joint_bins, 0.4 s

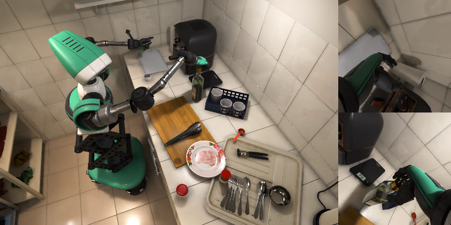R joints 117 9 -91 46 91 -61 16, 698 9 263, 12 5 -99, 90 41 13, 54, tips 15 12 124, 21 81 126, 4 81 125, -12 82 122, -28 84 109. L joints 110 104 -98 131 32 -77 -147, 465 532 202, 93 36 -1, 22 -56 80, 56, tips 15 -11 124, 24 -83 125, 6 -82 125, -10 -41 66, -21 -39 59. Torso joints 241. Base. Camera 331 -974 1123, 10 63 -77, 98 -21 -4

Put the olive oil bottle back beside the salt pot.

128 128 128 128 128 128 128 121 128 133 128 128 123 128 128 123 128 128 124 128 128 124 128 128 128 128 128 128 128 128 149 128 128 128 128 128 128 128 128 128 128 128 128 128 128 128 128 128 128 128
